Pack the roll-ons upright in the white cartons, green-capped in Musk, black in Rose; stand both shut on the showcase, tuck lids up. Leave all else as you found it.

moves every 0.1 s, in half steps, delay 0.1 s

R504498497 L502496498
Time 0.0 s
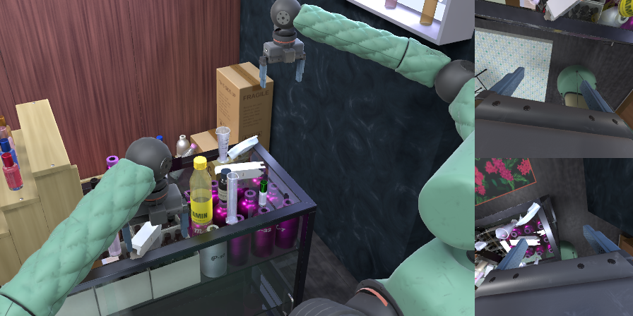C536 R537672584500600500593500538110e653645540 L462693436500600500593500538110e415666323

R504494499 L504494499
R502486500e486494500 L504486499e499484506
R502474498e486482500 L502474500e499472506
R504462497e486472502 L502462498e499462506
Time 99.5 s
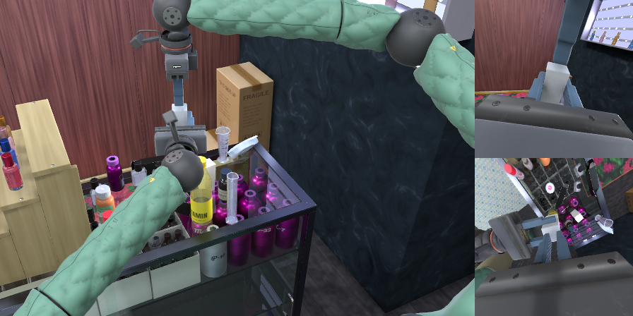C536 R470640495499600501488499599013e598594487 L470650498488499599599500512034e417678337

R504496497500500500536
hold
hold
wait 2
R504512499
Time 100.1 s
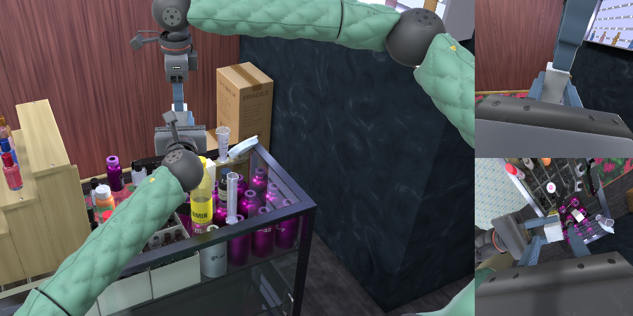C536 R470640495500600501488499599054e598594487 L470650498488499599599500512034e417678337

R504528499e484522502
R504534499
R502526500
R502518500
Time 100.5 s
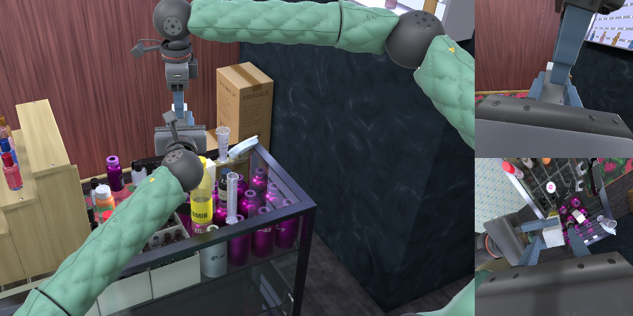C536 R470646495500600501488499599054e598596488 L470650498488499599599500512034e417678337

R504508497
R504500497
hold
R504498497500500500476
hold
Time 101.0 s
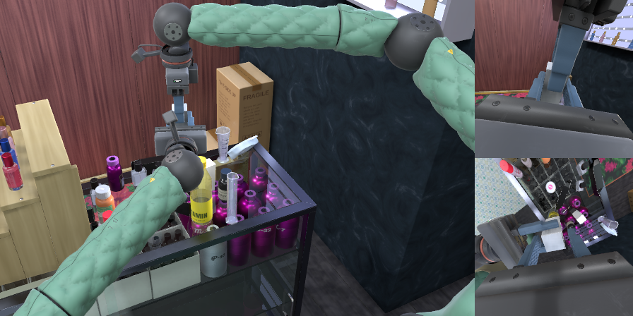C536 R470648495500600501488499599054e598597489 L470650498488499599599500512034e417678337

hold
R502496500
hold
hold
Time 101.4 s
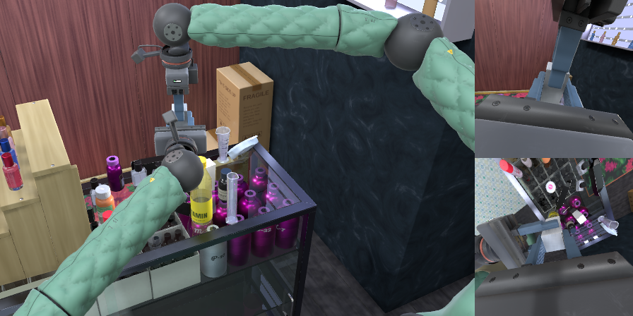C536 R470648495500600501488499599035e598597489 L470650498488499599599500512034e417678337

R504496499500500502495 L504496499500500500522
hold
hold
hold
L501496496
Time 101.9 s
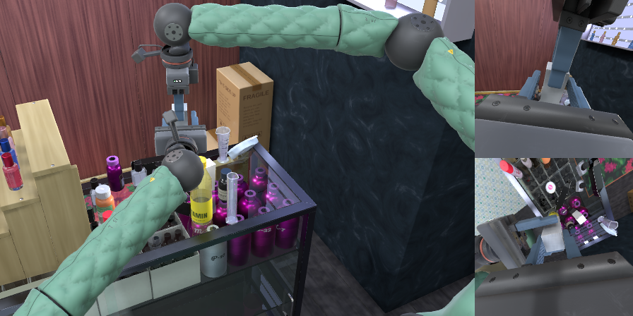C536 R470648495499600501488499599034e598597489 L470650498488499599599500512056e417678337

L504496487
L506496475
L507496452
R504498499 L503492435
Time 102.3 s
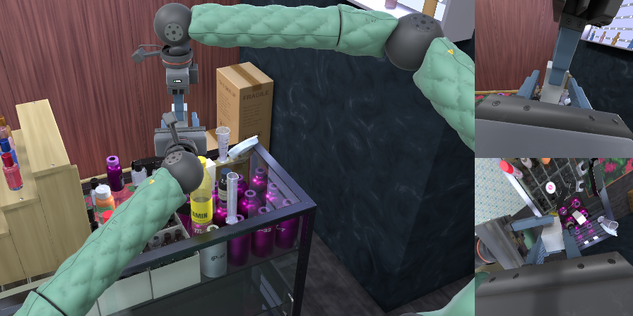C536 R470648495499600501488499599034e598597489 L470650495488499599599500512056e417677332

R503502508500504500500 L487482421
R505510521502508500500 L470472419
R507524546502514500500 L447456427e492446402
R508536568502520500500e476532501 L432446435e496438402
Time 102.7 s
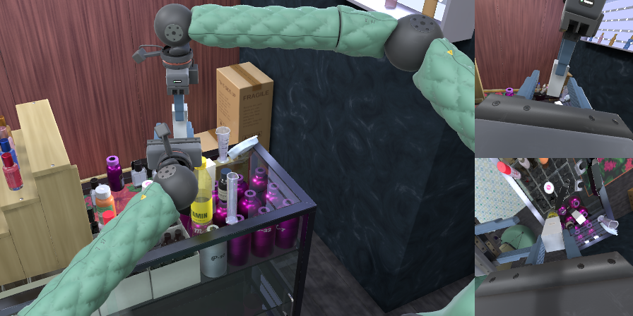C536 R471650498499600502492498600034e598599490 L466646479488499599599500512056e415669313

R509548590504526497500e472538500 L417438439e502436399
R508552600506530497500e468548501 L415438441
R509558604506530499500e464554501 L420440447
R509558606506532501500e461552497 L435448455
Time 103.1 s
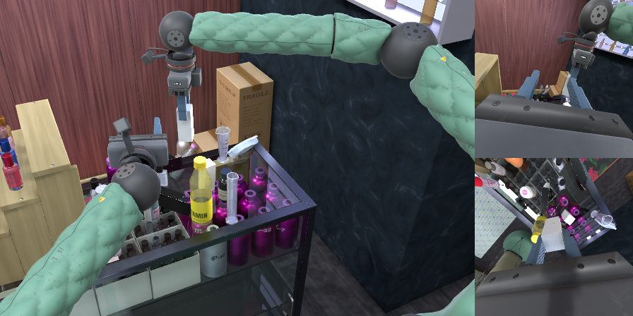C536 R471661517502600503512496599034e596606491 L448634466488499599599500512056e416656293

R511558604506532501500 L455462468
R510560598506530499500 L473474480
R507570580506524499500 L491488491
R507578562504518499500e452566489 L497494496
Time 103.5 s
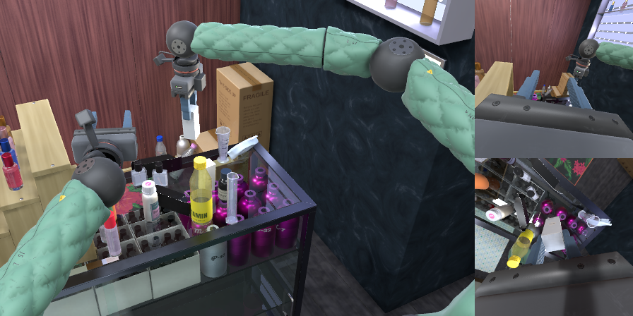C536 R473674538503600506533493594034e591616491 L439627460488499599599500512056e418652285

R505586536504510501500
R505592520502506502500
R505596503
R504592499e473562492
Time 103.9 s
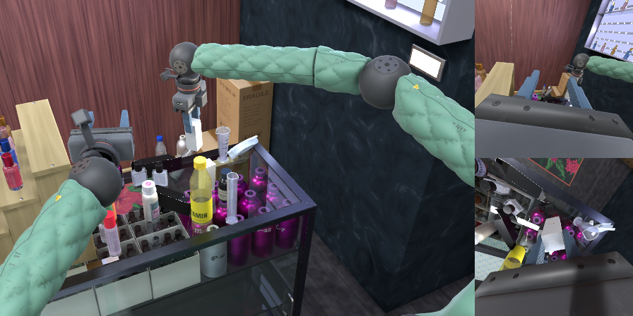C536 R473693545503600508539492592034e589627493 L439628460488499599599500512056e418652285

R504578497e472552490
R504558497
R504536497
R504518497
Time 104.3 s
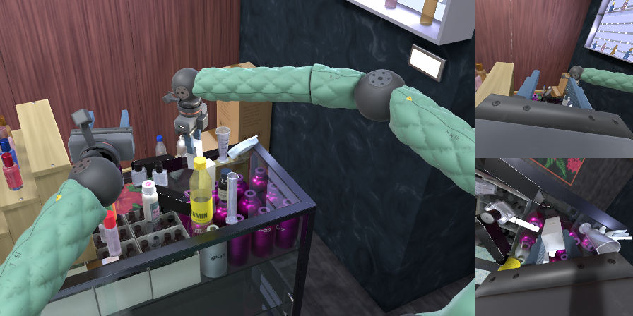C536 R473709545503600508539492592034e588633493 L439628460488499599599500512056e418652285

R502508500
R502508500
R504508499
R504504501498500502500
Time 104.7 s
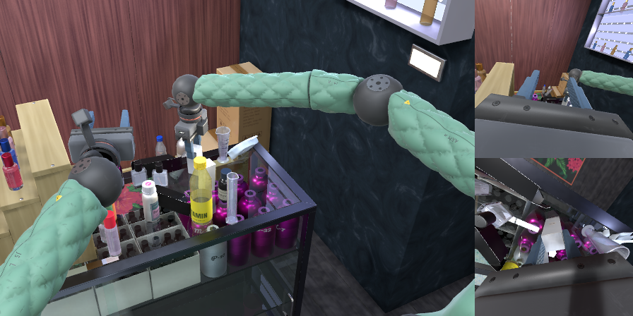C536 R473712545503600508539492592034e588635493 L439627460488499599599500512056e418652285

R504504501496500503500
R504504501494500501510
hold
R504502497500500500523
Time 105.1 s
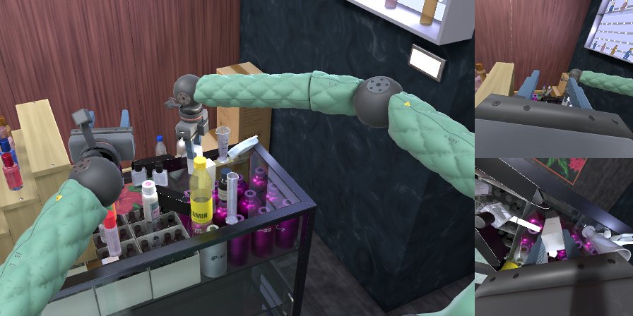C536 R473712546502600505539495592036e588636493 L439627460488499599599500512056e418652285

R504498497
R504492499500500502500
R504492497
hold
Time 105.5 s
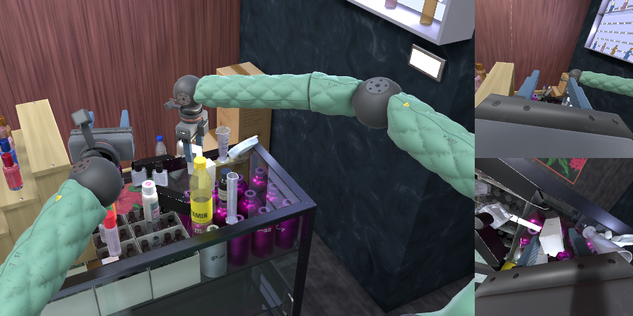C536 R473713546502600505539495592057e588636494 L439628460488499599599500512056e418652285

hold
hold
R504476497498500500500
R504456497496500501500
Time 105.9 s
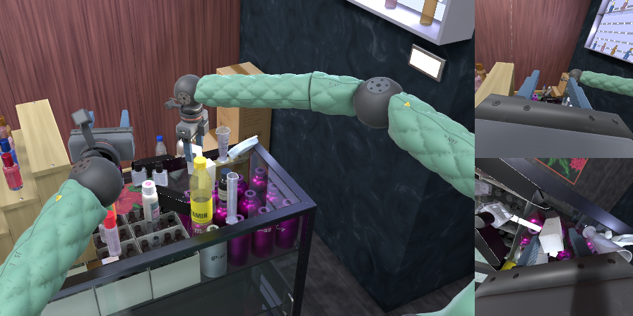C536 R473712546502600505539495592057e588635494 L439628460488499599599500512056e418652285

R504452499494500503500
R506462501492500503460
R507474503494500503460
R505488503498500500460
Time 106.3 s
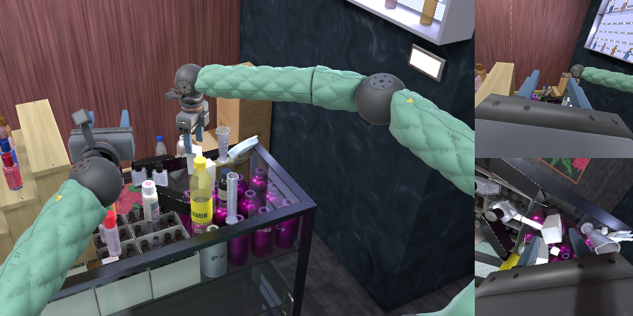C536 R473704546500600500539500592057e589633494 L439627460488499599599500512056e418652285

R504498501500500500461
R504504499
R504508499
R504510499e467518484
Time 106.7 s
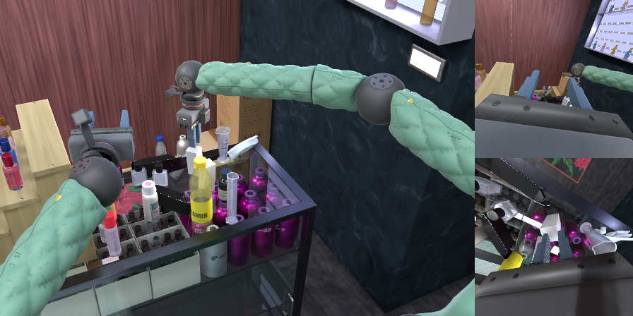C536 R473704546500600500539500592013e589634494 L439628460488499599599500512056e418652285

R504510501
R504508501
R504506499
hold
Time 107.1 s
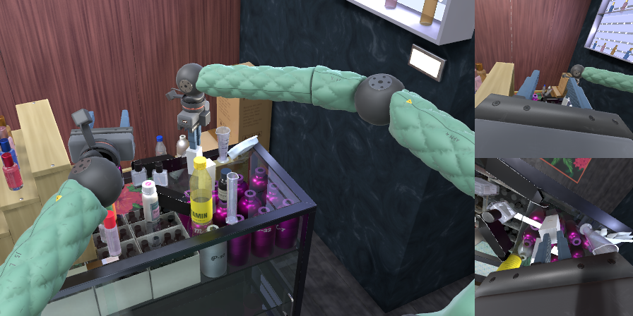C536 R474706547500600500539500592013e589634494 L439627460488499599599500512056e418652285

R501500496
R501492494
R501478492
R503464493500500500540
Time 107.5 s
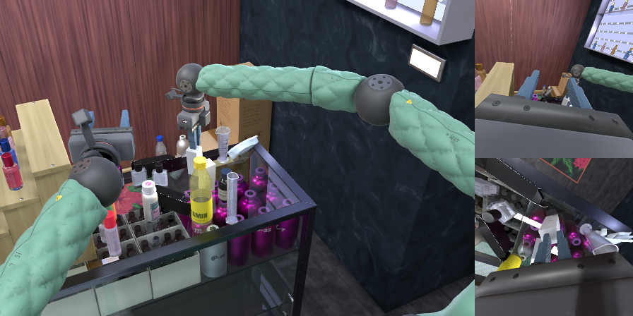C536 R473706547500600500539500592013e589633493 L439628460488499599599500512056e418652285

R503444495500500500540
R504432497500500500535
R504432499
R504442499e473486480
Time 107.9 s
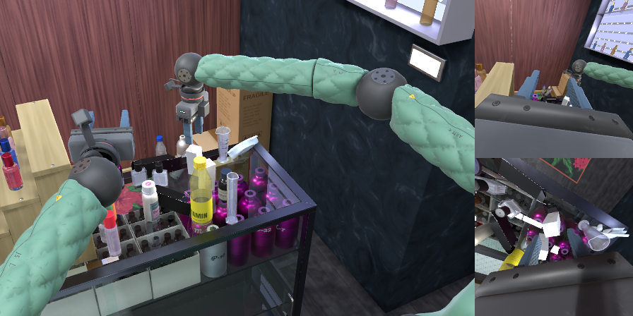C536 R473694546501600500539500592056e589628493 L439627460488499599599500512056e418652285

R504460499
R504472497
R504486497
hold
